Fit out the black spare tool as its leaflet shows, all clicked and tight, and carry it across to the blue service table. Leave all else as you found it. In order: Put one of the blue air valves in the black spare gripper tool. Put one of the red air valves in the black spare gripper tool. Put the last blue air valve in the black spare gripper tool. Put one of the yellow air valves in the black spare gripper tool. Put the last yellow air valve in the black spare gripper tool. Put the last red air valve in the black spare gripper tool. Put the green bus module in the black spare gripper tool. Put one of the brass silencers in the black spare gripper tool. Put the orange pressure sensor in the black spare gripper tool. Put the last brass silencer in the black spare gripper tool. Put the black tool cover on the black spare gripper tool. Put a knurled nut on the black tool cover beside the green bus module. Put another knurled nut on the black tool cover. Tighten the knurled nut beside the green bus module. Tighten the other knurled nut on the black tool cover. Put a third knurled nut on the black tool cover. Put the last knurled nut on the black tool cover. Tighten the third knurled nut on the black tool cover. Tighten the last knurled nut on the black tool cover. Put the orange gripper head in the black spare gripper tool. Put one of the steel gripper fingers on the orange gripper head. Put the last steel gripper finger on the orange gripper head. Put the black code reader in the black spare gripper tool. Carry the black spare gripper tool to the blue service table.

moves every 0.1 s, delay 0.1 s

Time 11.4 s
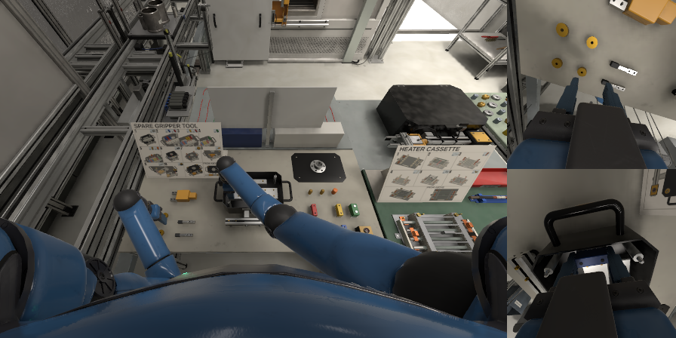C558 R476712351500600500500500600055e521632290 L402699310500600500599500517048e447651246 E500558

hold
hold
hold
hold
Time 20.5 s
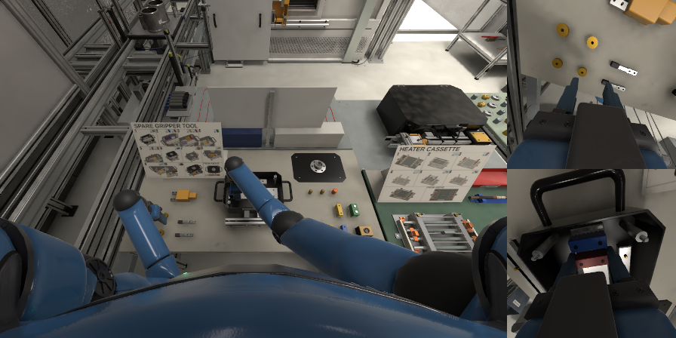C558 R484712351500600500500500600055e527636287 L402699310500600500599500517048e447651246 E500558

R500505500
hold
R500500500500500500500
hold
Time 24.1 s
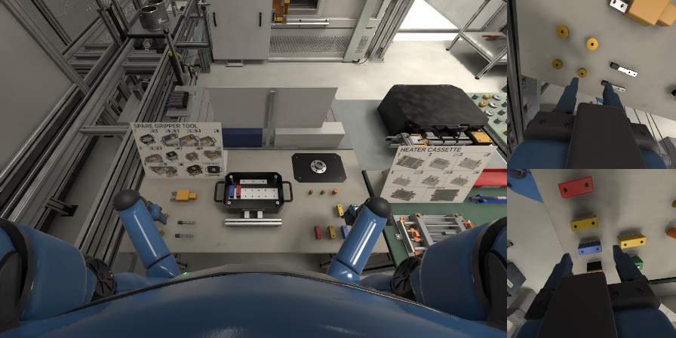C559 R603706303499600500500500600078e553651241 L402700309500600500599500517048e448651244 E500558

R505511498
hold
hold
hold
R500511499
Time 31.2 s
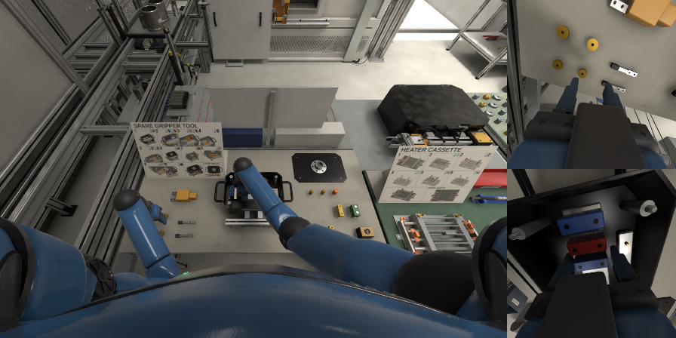C559 R492713350500600500501500600068e532639282 L402699309500600500599500517048e448651244 E500558

hold
hold
hold
R501488499
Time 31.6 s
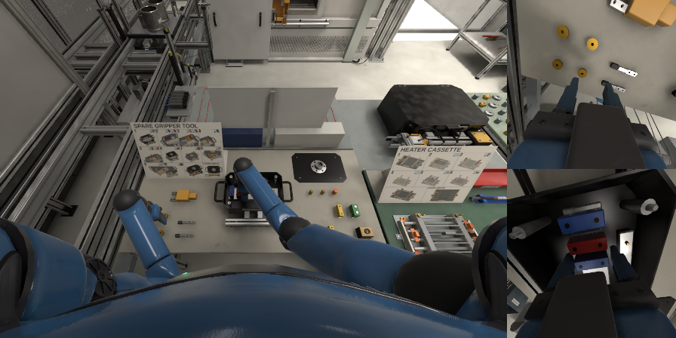C559 R492714349500600500501500600068e533639282 L402700309500600500599500517048e448651244 E500558

R504475498500500500510
R512467494
R522466489
R537477482
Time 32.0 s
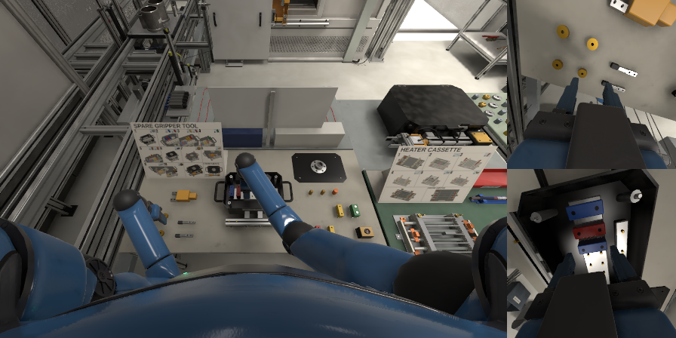C559 R496702348500600500500500600069e535641279 L402700309500600500599500517048e448651244 E500558

R550489477
R555496474
R556499473
R556501473
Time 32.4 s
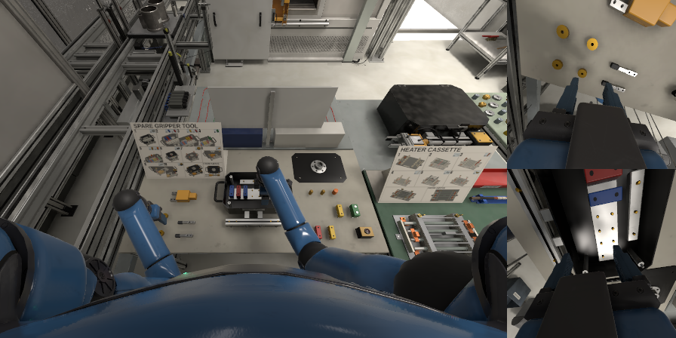C559 R517697338500600500500500600078e546648266 L402700309500600500599500517048e448651244 E500558

R556501473
R556501473
R557501474
R557501474
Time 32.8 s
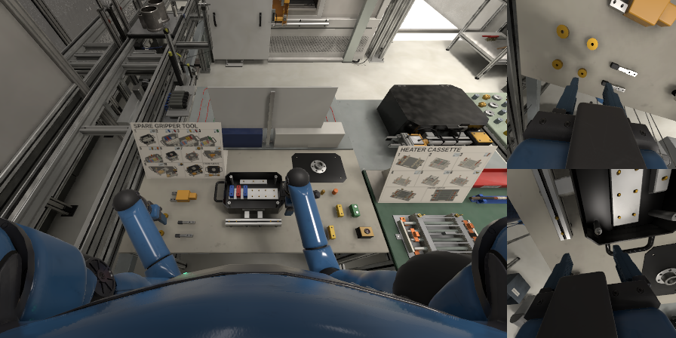C559 R542698326500600500500500600078e554651250 L402700309500600500599500517048e448651244 E500558

R556501473
R556503473
R556506473
R553509475
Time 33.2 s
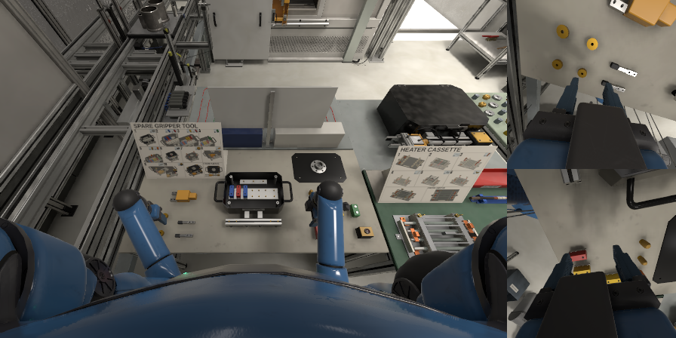C559 R566698314499600500500500600078e554651237 L402700309500600500599500517048e448651244 E500558

R549511477
R541515481
R531519485
R520520490
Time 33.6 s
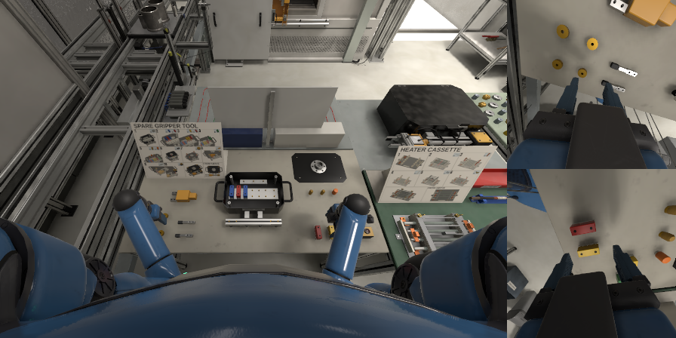C559 R587705304499600500501500600078e550650233 L402700309500600500599500517048e448651244 E500558

R511519495
R505512498
hold
hold
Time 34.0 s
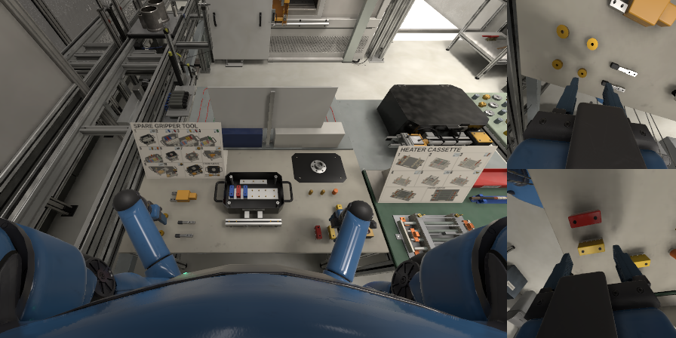C559 R590710303500600500500500600078e549650234 L402700309500600500599500517048e448651244 E500558

hold
R500510500
R500521500
R500524499
R500521499
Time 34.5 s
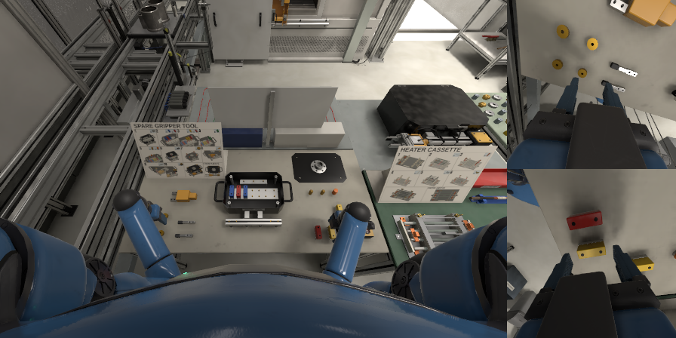C559 R590716303500600500500500600078e550650234 L402700309500600500599500517048e448651244 E500558

R500512500
R500503500
hold
R500499499500500500464
hold
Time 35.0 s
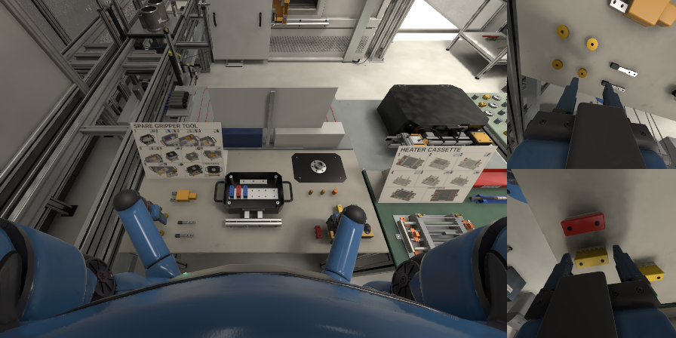C559 R590721303500600500501500600078e550650234 L402700309500600500599500517048e448651244 E500558

R500500500
hold
hold
hold
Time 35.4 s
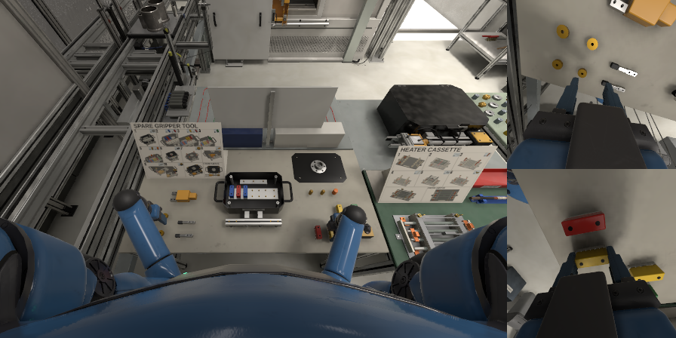C559 R590721302500600500501500600055e550650234 L402700309500600500599500517048e448651244 E500558

hold
hold
R499488501
R497475502
R491466504
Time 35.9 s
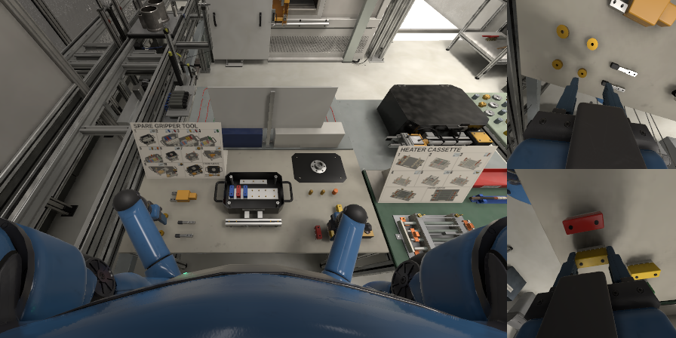C559 R589717303500600500501500600055e549650234 L402700309500600500599500517048e448651244 E500558

R483460508
R471460515
R461464521
R454473524
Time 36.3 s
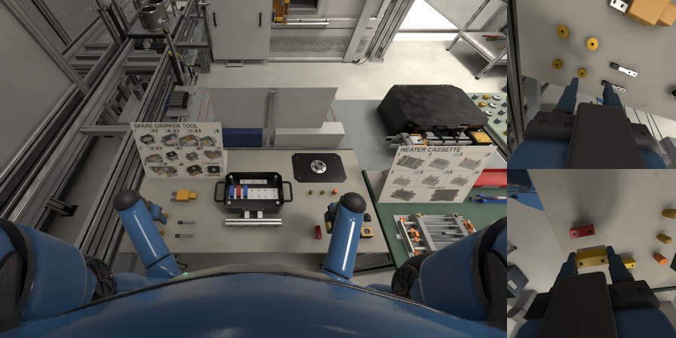C559 R580701308501600500501500600055e551650233 L402700309500600500599500517048e448651245 E500558

R450482526
R447488528
R446493528
R446497528
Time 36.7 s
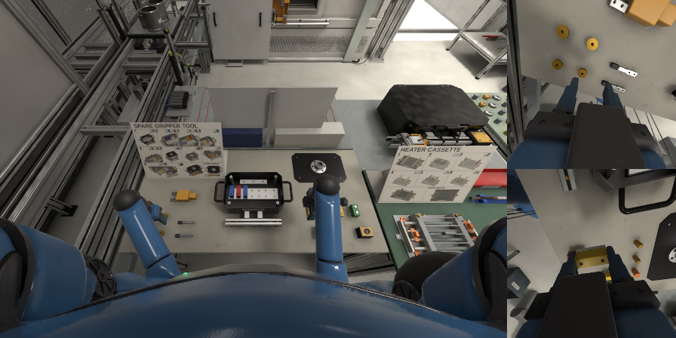C559 R557693319501600500500500600055e555651240 L402700309500600500599500517048e448651244 E500558

R446499528
R446501528
R445502528
R445504528
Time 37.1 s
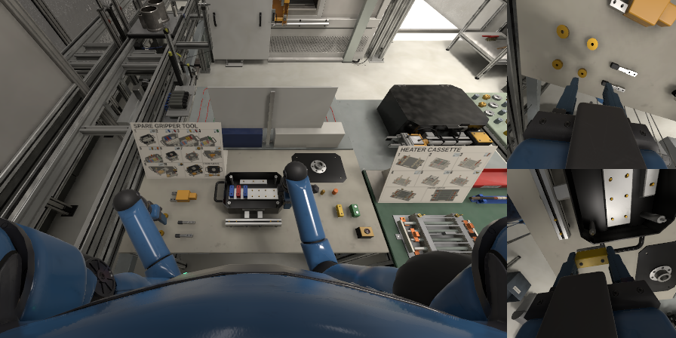C559 R534693332501600500500500600055e553650254 L402700309500600500599500517048e448651244 E500558

R446506529
R449509527
R454513524
R463518519
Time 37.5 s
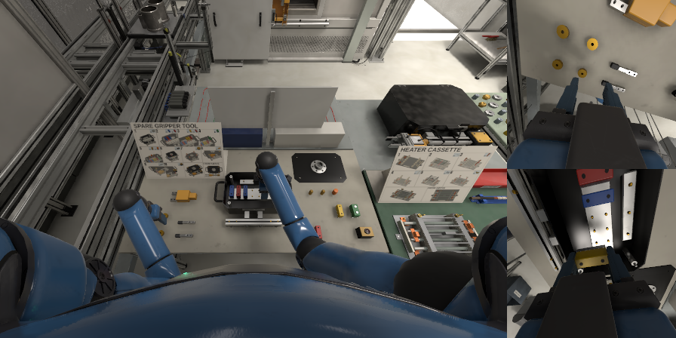C559 R512696344501600499501501600055e545647269 L402700309500600500599500517048e448651244 E500558

R473520514
R484521508
R491519504
R497511502
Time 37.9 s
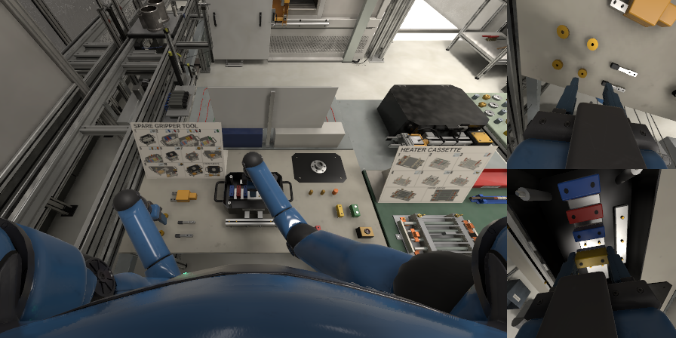C559 R501705349501600499500501600055e538643278 L402700309500600500599500517048e448651244 E500558

hold
hold
hold
R500504500
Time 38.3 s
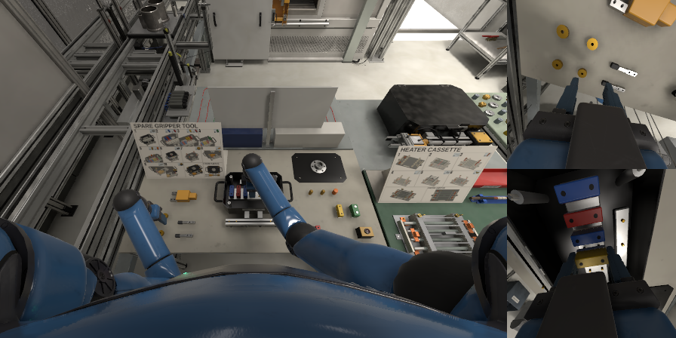C559 R501707349500600500501500600055e537642279 L402700309500600500599500517048e448651244 E500558

R499509500
R499509500
R500507500
R500506500
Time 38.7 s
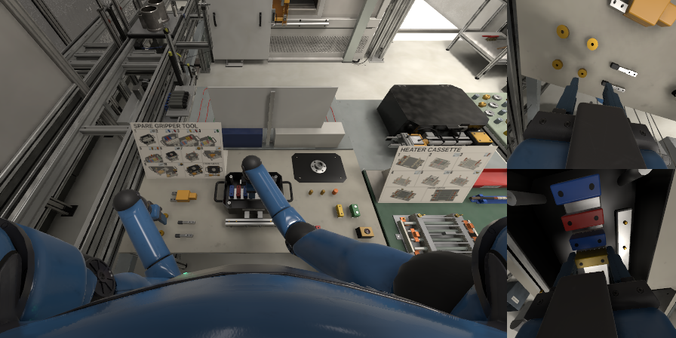C559 R501710349500600500501500600055e537642279 L402700309500600500599500517048e448651244 E500558

R500507499
R500507500
R500510500
R500513500
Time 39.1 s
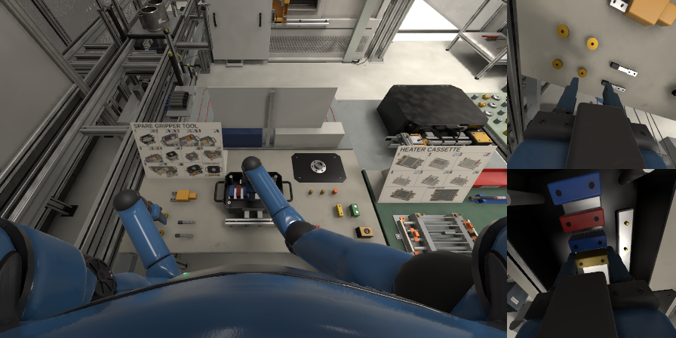C558 R500712350500600500501500600055e537642280 L402700310500600500599500517048e448651245 E500558

R500516500
R500516500
hold
hold
R500511500500500500513
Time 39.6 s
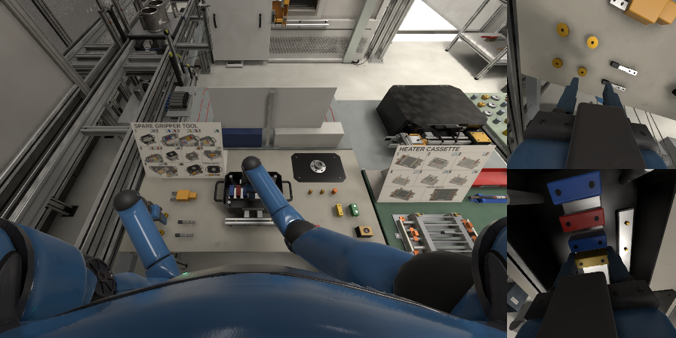C558 R500712351500600500501500600055e536641282 L402700310500600500599500517048e447651246 E500558

R500507500
R500506500
hold
hold
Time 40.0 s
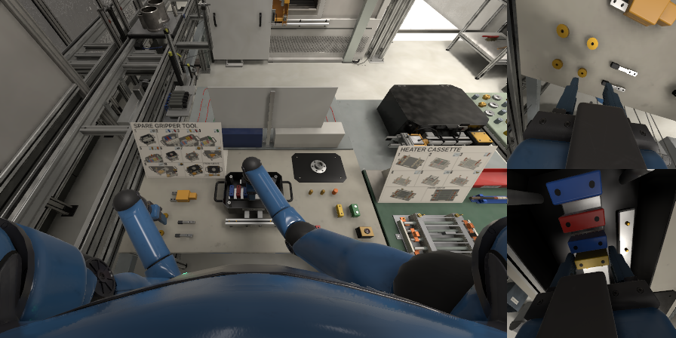C559 R501714349500600500501500600068e537642279 L402700309500600500599500517048e448651244 E500558

hold
R500498498
hold
hold
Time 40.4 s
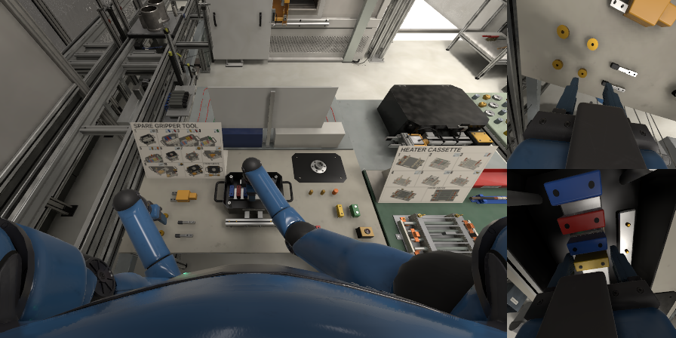C559 R501713349500600500501500600068e537642279 L402699309500600500599500517048e448651245 E500558

hold
hold
hold
R502488499
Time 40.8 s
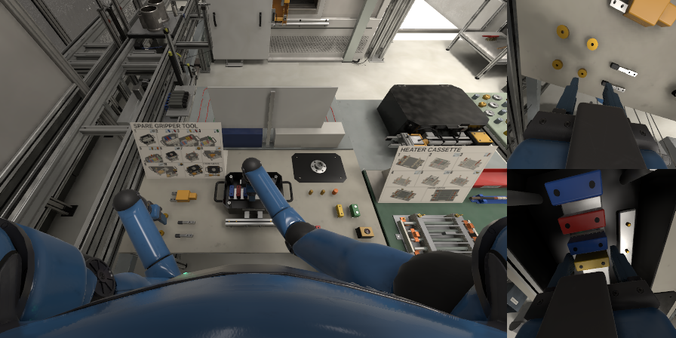C559 R501713349500600500501500600068e537642279 L402700309500600500599500517048e448651244 E500558

R505475499500500500510
R513468498
R524466495
R540473492
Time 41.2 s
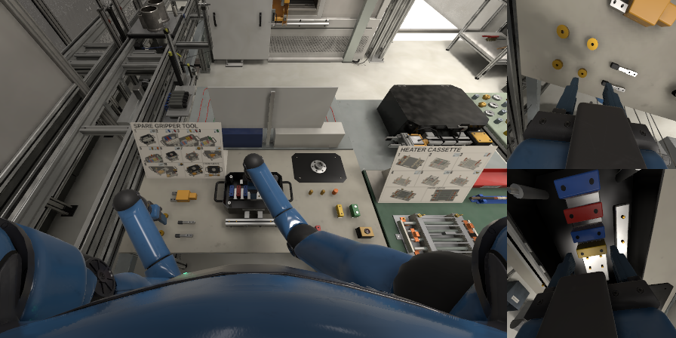C559 R503704349500600500501500600068e539643277 L402700309500600500599500517048e448651244 E500558

R553483489
R559492488
R560498488
R561500487
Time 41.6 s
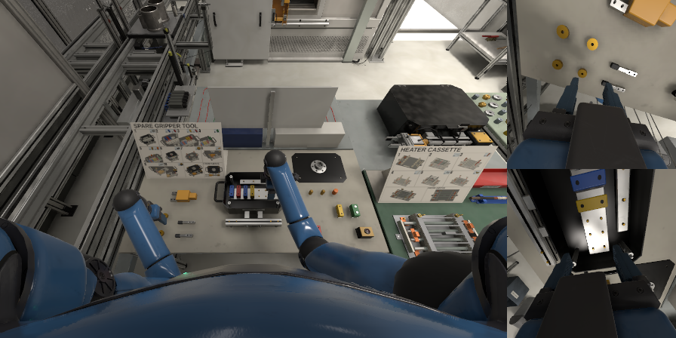C559 R524696345500600500501500600078e548647268 L402700309500600500599500517048e448651244 E500558

R561500487
R560501488
R560501488
R561501488
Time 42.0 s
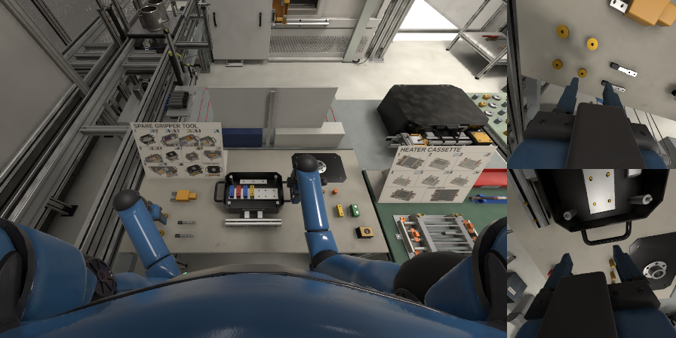C559 R554696338500600500501500600078e556650259 L402700309500600500599500517048e448651244 E500558

R561502487
R561504487
R560507488
R557511489
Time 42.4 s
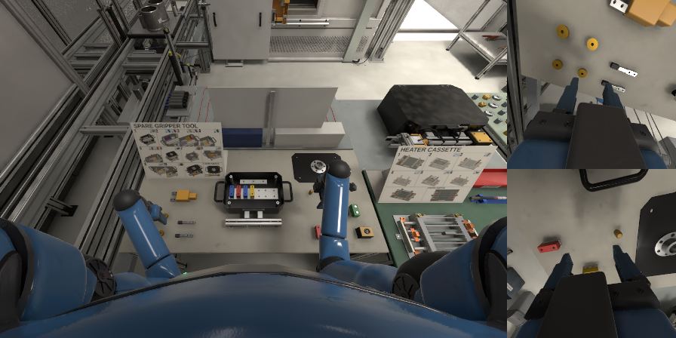C559 R577697333500600500501500600078e558650256 L402700309500600500599500517048e448651244 E500558

R552514490
R542518492
R532521494500501500500
R520522496
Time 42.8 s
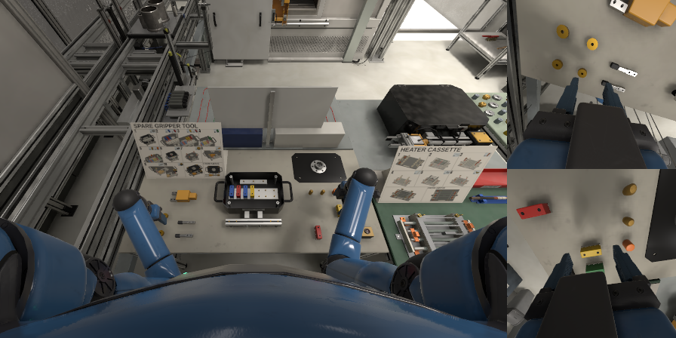C559 R599703329500600500501500600078e562650258 L402700309500600500599500517048e448651244 E500558

R510519498500500499500
R504511499
hold
R500500500
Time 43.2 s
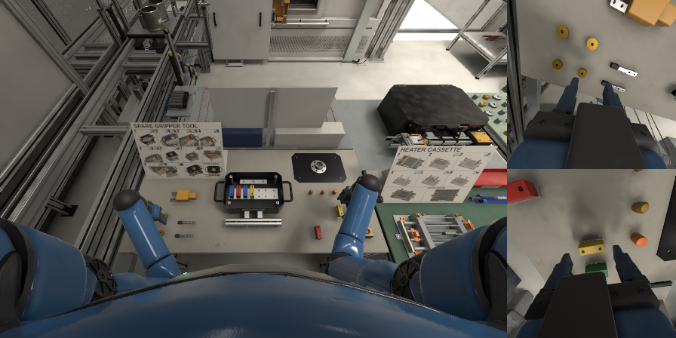C559 R605710328500600500501500600078e564649259 L402700309500600500599500517048e448651244 E500558

hold
R500502499
R500511499
R500520500
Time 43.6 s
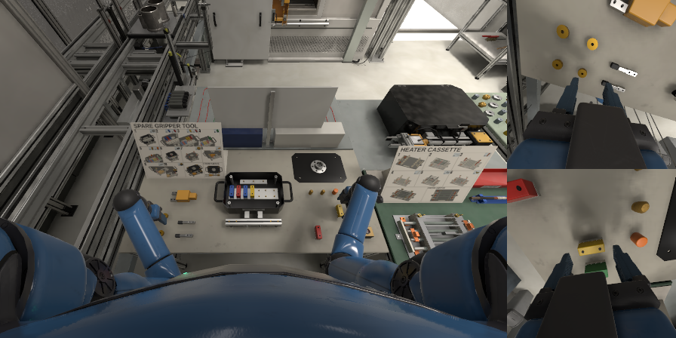C559 R605711328500600500501500600078e564649259 L402700309500600500599500517048e448651244 E500558

R500523500
R500521500
R500512500
hold
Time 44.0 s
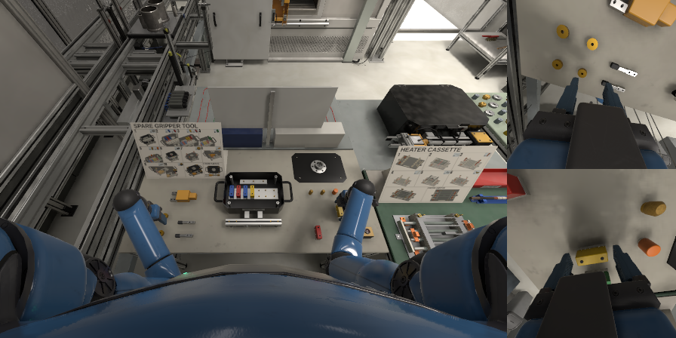C559 R605720327500600500501500600078e564649259 L402700309500600500599500517048e448651244 E500558

hold
R500500499500500500464
hold
hold
hold
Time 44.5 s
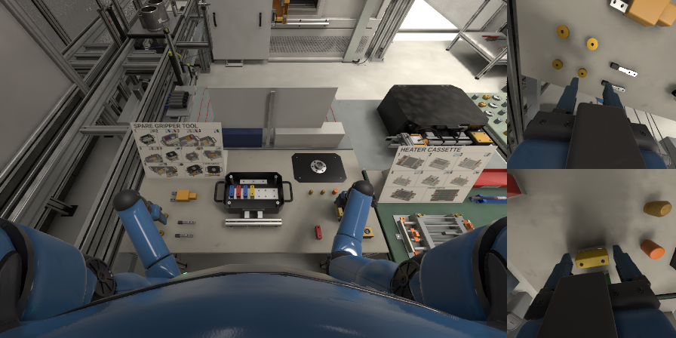C559 R605721327500600500501500600078e565649260 L402700309500600500599500517048e448651244 E500558

hold
hold
hold
hold
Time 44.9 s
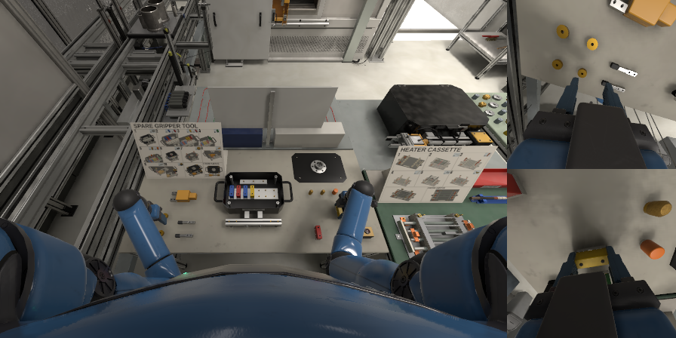C559 R605721327500600500501500600055e565649259 L402700309500600500599500517048e448651244 E500558

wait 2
R499489500
R496477501
R489468503
R480464504
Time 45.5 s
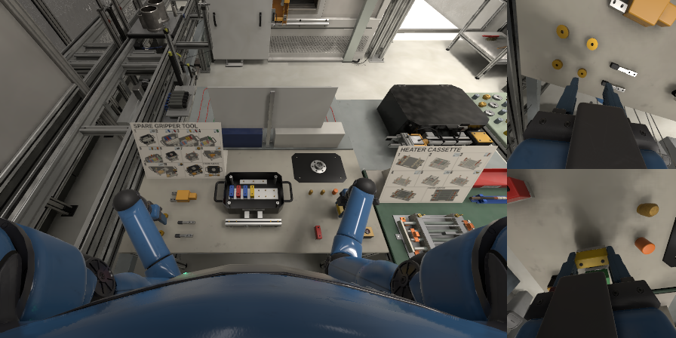C559 R602712328500600500501500600055e563650258 L402700309500600500599500517048e448651244 E500558

R467465507
R456470510
R449478511
R446485512
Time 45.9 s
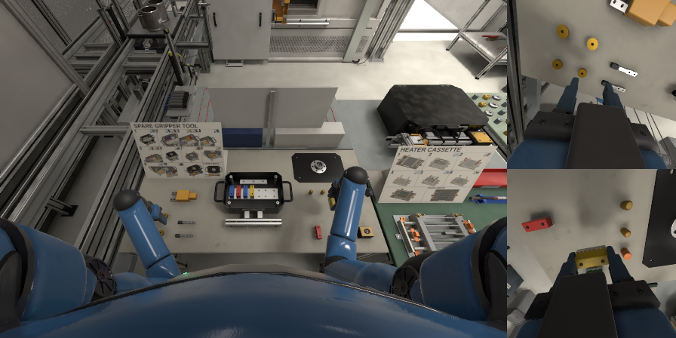C559 R588700331501600500501500600055e560650257 L402700309500600500599500517048e448651244 E500558

R445491512
R444495513
R443497513
R443498513
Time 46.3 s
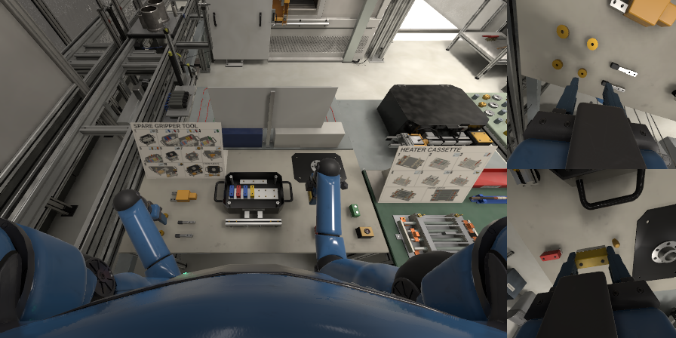C559 R563697337501600500501500600055e557650258 L402700309500600500599500517048e448651244 E500558

R442500513
R442500513
R443501513
R444502513
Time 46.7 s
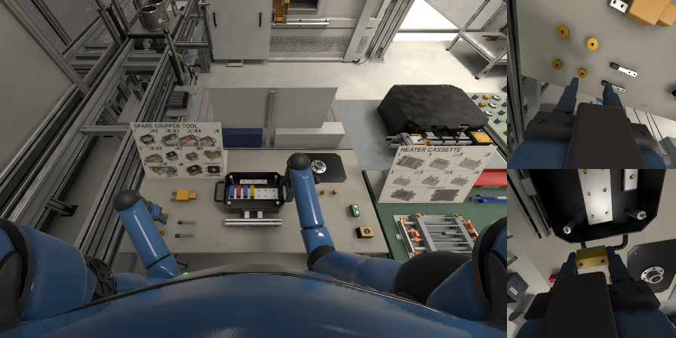C559 R538696342500600500501500600055e553649263 L402700309500600500599500517048e448651244 E500558

R446506512
R450509510
R459513509
R469517507
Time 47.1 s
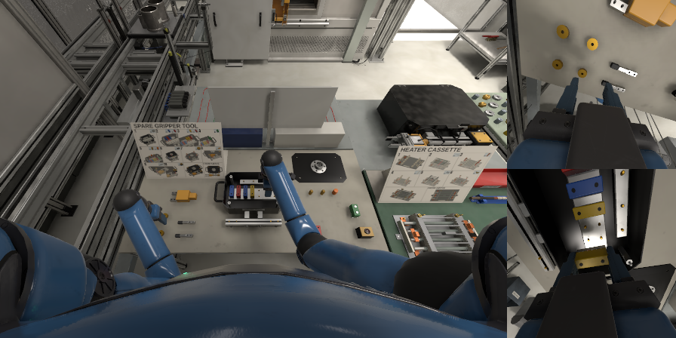C559 R516700347500600500501500600055e545646272 L402700309500600500599500517048e448651244 E500558

R481519504
R490517502501499500500
R496510501
hold
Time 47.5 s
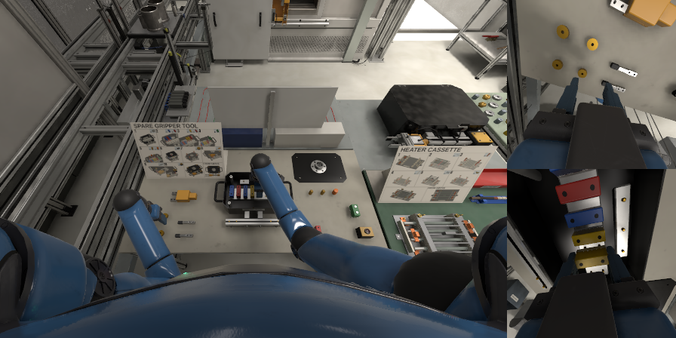C559 R509707349501600500500500600055e541644276 L402700309500600500599500517048e448651244 E500558

hold
R501504500
R501508500
R500508500
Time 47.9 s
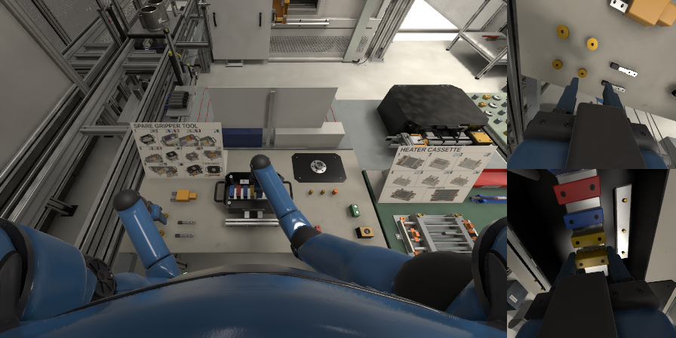C559 R509709349500600500500500600055e541644276 L402700309500600500599500517048e448651244 E500558

R500507501
R500506500
R500506500
R500507500
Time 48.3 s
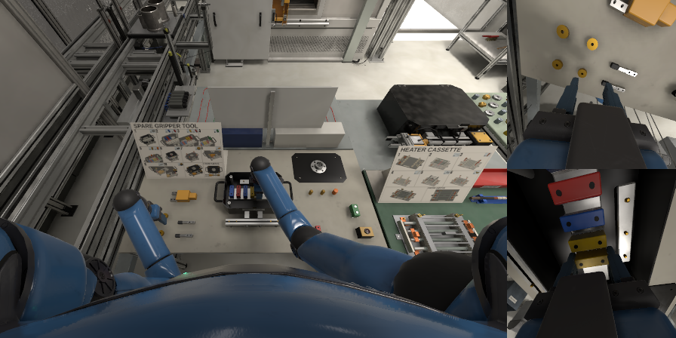C559 R509712349500600500500500600055e541644277 L402700309500600500599500517048e448651244 E500558

R500510500
R500513500
R500516500
R500516500
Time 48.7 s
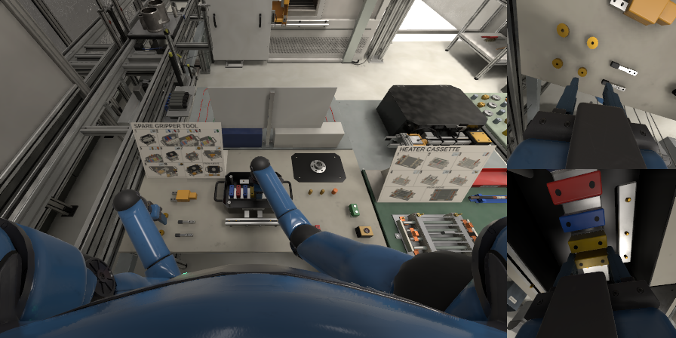C558 R509713351500600500500500600055e540643279 L402700310500600500599500517048e447651246 E500558

hold
hold
R500511500500500500513
R500507500
R500505500
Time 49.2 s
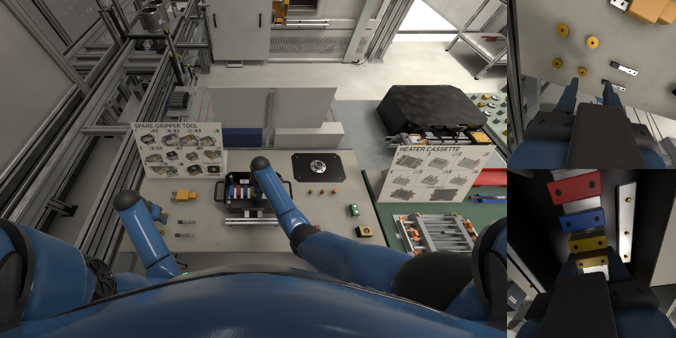C558 R509712350500600500500500600055e540644278 L402700310500600500599500517048e448651245 E500558

hold
hold
hold
hold
